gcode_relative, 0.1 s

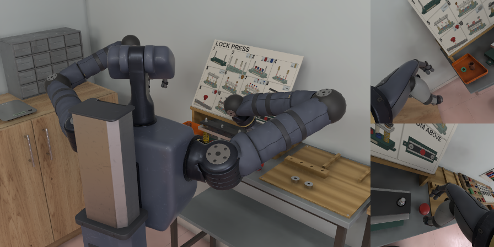R 455 -212 872, 0 0 -100, 68 -73 0, 57, tips 15 11 124, 24 83 125, 7 83 126, -10 40 66, -21 39 60. L 573 274 1001, 0 0 -100, -96 29 0, 73, tips 15 -3 124, 24 -91 126, 6 -91 125, -10 -40 66, -22 -39 59. Base. Camera -777 -562 1561, 81 42 -42, 46 -89 -1

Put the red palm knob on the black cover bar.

T1 G91 G1 X-0.1 Y0.0 Z-9.1 A0.0 B0.0 C0.0 S57.2
T2 G91 G1 X0.0 Y0.0 Z0.0 A0.0 B0.0 C0.0 S73.6
